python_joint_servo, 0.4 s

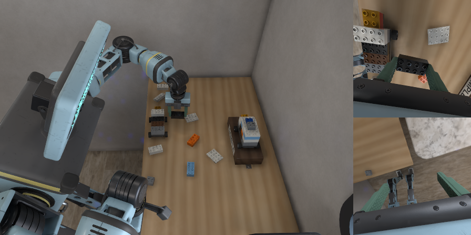R joints 150 52 -91 125 -62 98 -106, 377 -211 295, 0 0 -100, 0 -100 0, 110. L joints 126 73 -100 112 -90 85 -50, 455 394 105, 0 0 -100, 100 2 0, 62. Torso joints 363. Base. Camera 502 -498 1066, -4 67 -74, 100 6 0
right.servo_j([2.623, 0.906, -1.594, 2.175, -1.079, 1.703, -1.843])
right.gripper.move(0.110)
left.servo_j([2.193, 1.278, -1.747, 1.955, -1.579, 1.478, -0.877])
left.gripper.move(0.062)
torso.move(0.363)
base.move(0.000, 0.000, 0.000)

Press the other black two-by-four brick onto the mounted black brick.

right.servo_j([2.623, 0.905, -1.594, 2.173, -1.080, 1.703, -1.843])
left.servo_j([2.184, 1.516, -1.705, 2.256, -1.594, 1.535, -0.741])
left.gripper.move(0.053)
